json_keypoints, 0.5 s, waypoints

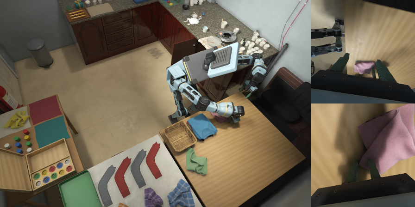R 561 69 781, -13 1 -99, -99 8 13, 29. L 430 283 908, 0 -34 -94, 100 0 0, 79. Base. Camera 1044 -974 2361, -49 27 -83, 45 89 3
{"right": {"points": [577.1, 67.3, 900.0, 585.7, 66.9, 777.7, 536.9, 71.1, 784.3]}, "left": {"points": [429.7, 323.2, 1020.7, 479.4, 282.8, 907.7, 380.0, 282.7, 907.7]}, "base": [0.0, 0.0, 0.000]}

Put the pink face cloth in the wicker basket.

{"right": {"points": [577.5, 67.1, 893.5, 586.0, 66.7, 771.3, 537.3, 70.8, 777.8]}, "left": {"points": [429.7, 323.1, 1020.7, 479.5, 282.7, 907.7, 380.1, 282.7, 907.7]}}
